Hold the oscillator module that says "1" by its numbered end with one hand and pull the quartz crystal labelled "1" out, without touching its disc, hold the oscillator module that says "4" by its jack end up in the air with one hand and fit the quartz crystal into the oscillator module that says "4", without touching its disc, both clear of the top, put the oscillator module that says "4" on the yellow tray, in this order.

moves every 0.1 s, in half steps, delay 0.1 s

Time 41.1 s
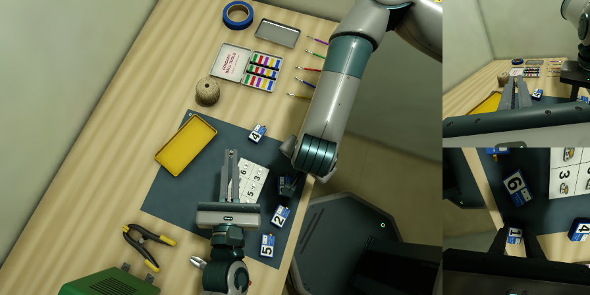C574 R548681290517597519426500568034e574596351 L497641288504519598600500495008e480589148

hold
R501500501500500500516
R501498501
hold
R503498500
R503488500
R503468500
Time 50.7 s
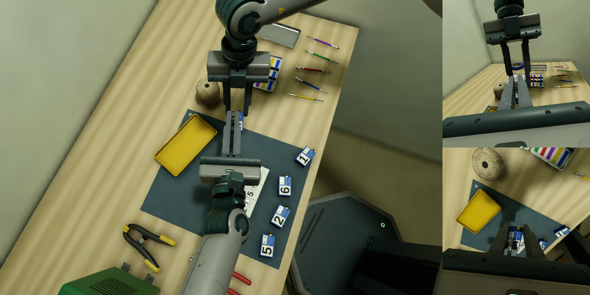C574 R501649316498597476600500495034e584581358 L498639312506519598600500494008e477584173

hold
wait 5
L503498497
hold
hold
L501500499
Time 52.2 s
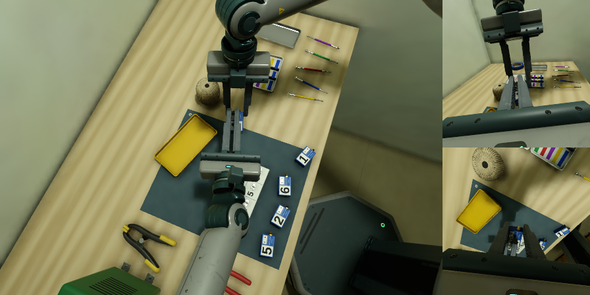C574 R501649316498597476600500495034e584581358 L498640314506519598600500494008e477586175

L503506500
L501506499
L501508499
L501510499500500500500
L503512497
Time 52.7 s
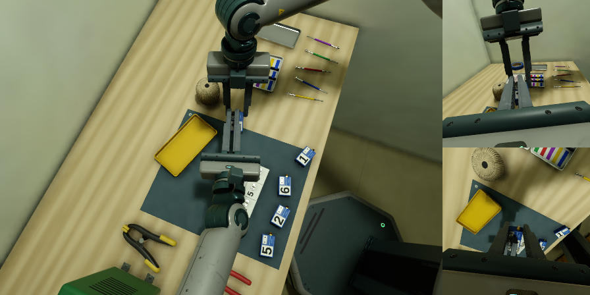C574 R501650316498597476600500495034e583582358 L498641314506519598600500494008e477587175

L503514497
L501514499
L501514499
L501514499
R503492500
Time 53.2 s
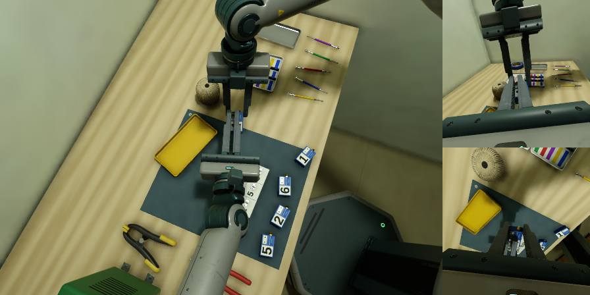C574 R501650316498597476600500495034e583582358 L498643314506518598600500494008e477590175

L503504497
R503490500497498500500 L503498497
L503494497
L503492500
hold
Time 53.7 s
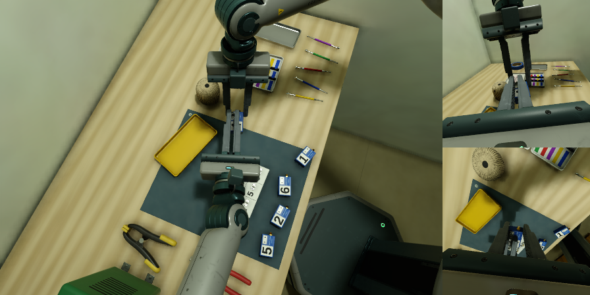C574 R501649316499597476600500495034e583582358 L498642314506518598600500494008e477589175

hold
R503498500 L503496497
hold
hold
hold
L503498497500500500522
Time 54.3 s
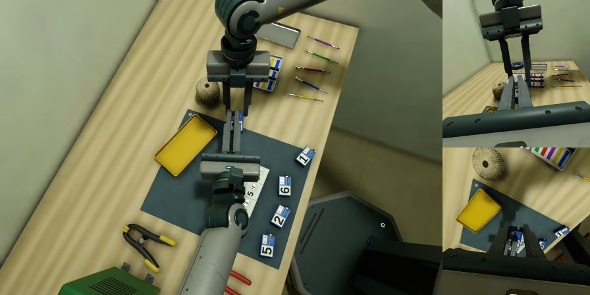C574 R501649316499597475600500496034e583582358 L498642314506519598600500494008e477588175

hold
hold
L503498500
L501496496
L502496489
L500492470e500498473
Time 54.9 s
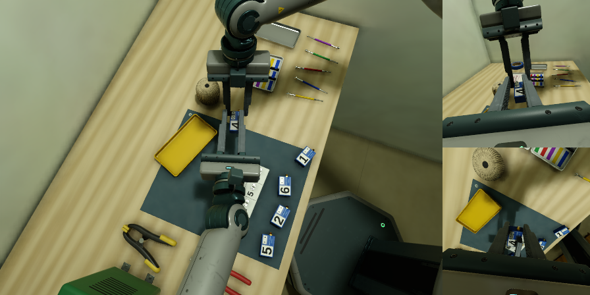C574 R501649317499597475600500495034e584582358 L498642314506519598600500494030e477588175

Re496496496 L500490449e502496453
L498486428e502494426
L498482409
L500480405
L500482414
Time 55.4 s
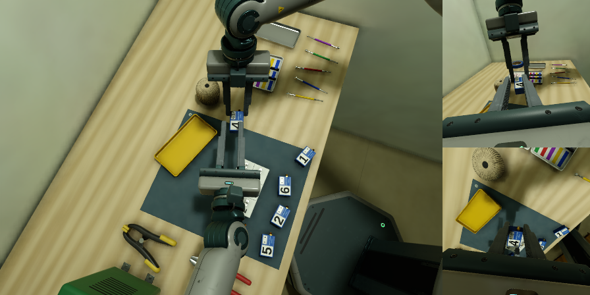C574 R501649317499597475600500495034e584580358 L498641305506519598600500494030e477586164

L501488436
hold
hold
hold
hold
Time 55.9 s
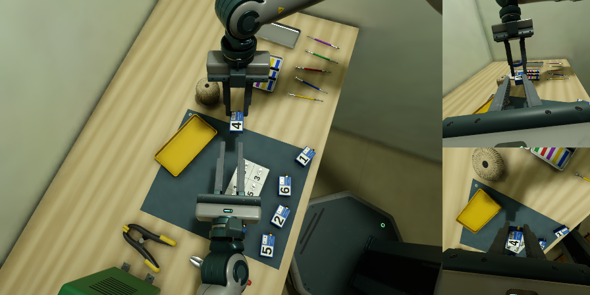C574 R501649316499597475600500495034e584580358 L497638291506519598600500494030e479587151

R484508497500506500500
R463520493500514500500
R433536488500524500500
R411548484500532500500
R399556481501536501500
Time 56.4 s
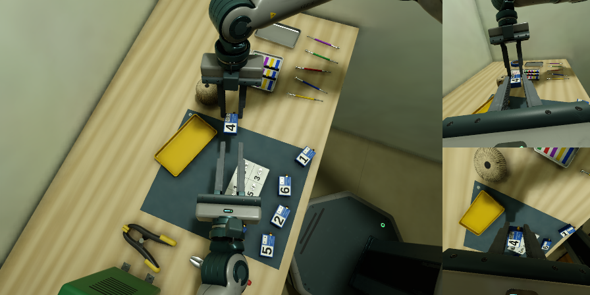C574 R497651316498597475600500491034e580582355 L497638291506519598600500494030e479587150

R394560480501540501500
R393560481501540501500
R394558482500540503500
R409550485500534503500
R427540488502528504500
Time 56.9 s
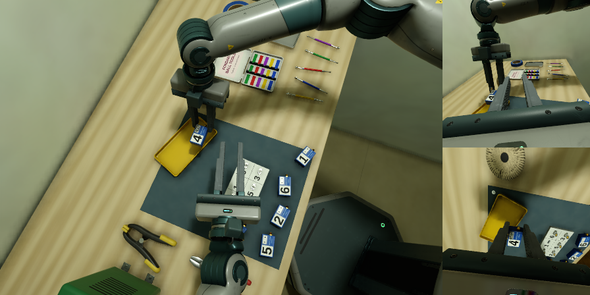C574 R475664312492597476593498464034e564590340 L497638291506519598600500494030e479587150

R456524492
hold
hold
R501498501
hold
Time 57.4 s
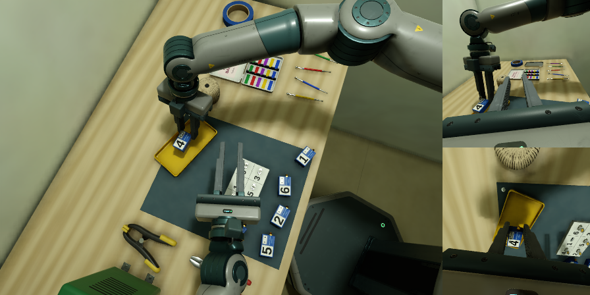C574 R465669310488597478588500453034e558594331 L497638291506519598600500494030e479587150

hold
R503512500500502500500
R503530500
R503548500
R503556500
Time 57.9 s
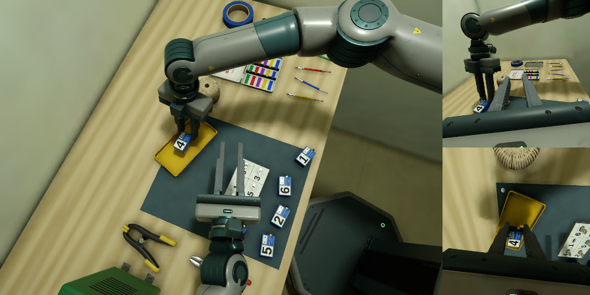C574 R465671310488597478588500453034e558595330 L497638291506519598600500494030e479587150

R503550500
R503536500
hold
hold
R506500500
